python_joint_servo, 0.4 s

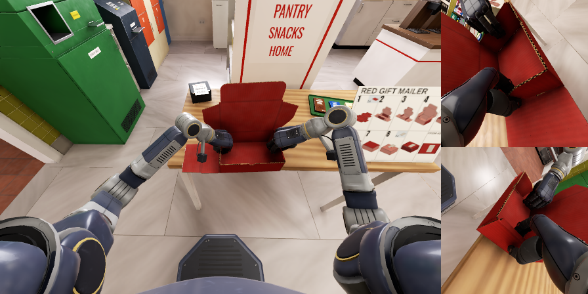R joints 57 48 -52 93 77 -98 -77, 473 -238 854, 27 0 -96, -2 100 -1, 8, tips 16 39 123, 24 62 125, 6 62 123, -10 43 56, -22 41 51. L joints 25 49 -64 91 57 -72 -36, 491 -12 818, 21 1 -98, -16 99 -2, 0, tips 14 -37 124, 20 -49 123, 4 -50 125, -13 -51 121, -28 -51 109. Torso joints 490. Base. Head 0 52. Camera 105 -1 1345, 62 0 -79, 0 -100 0
right.servo_j([0.988, 0.830, -0.904, 1.621, 1.337, -1.707, -1.343])
right.gripper.move(0.008)
right.move_thumb(0.016, 0.039, 0.123)
right.move_index(0.024, 0.062, 0.125)
right.move_middle(0.006, 0.062, 0.123)
right.move_ring(-0.010, 0.043, 0.056)
right.move_little(-0.022, 0.041, 0.051)
left.servo_j([0.429, 0.847, -1.120, 1.593, 0.999, -1.252, -0.626])
left.gripper.move(0.000)
left.move_thumb(0.014, -0.037, 0.124)
left.move_index(0.020, -0.049, 0.123)
left.move_middle(0.004, -0.050, 0.125)
left.move_ring(-0.013, -0.051, 0.121)
left.move_little(-0.028, -0.051, 0.109)
torso.move(0.490)
base.move(0.000, 0.000, 0.000)
head.move(-0.002, 0.908)

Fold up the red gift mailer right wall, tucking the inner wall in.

right.servo_j([0.997, 0.801, -0.869, 1.572, 1.406, -1.706, -1.388])
right.gripper.move(0.000)
right.move_thumb(0.020, 0.066, 0.109)
right.move_index(0.021, 0.045, 0.119)
right.move_middle(0.005, 0.052, 0.119)
right.move_ring(-0.010, 0.044, 0.056)
right.move_little(-0.021, 0.041, 0.051)
left.servo_j([0.428, 0.831, -1.132, 1.567, 0.994, -1.234, -0.645])
left.move_thumb(0.016, -0.052, 0.119)
left.move_index(0.020, -0.048, 0.123)
left.move_middle(0.005, -0.047, 0.123)
left.move_ring(-0.013, -0.050, 0.120)
torso.move(0.489)
head.move(-0.004, 0.906)
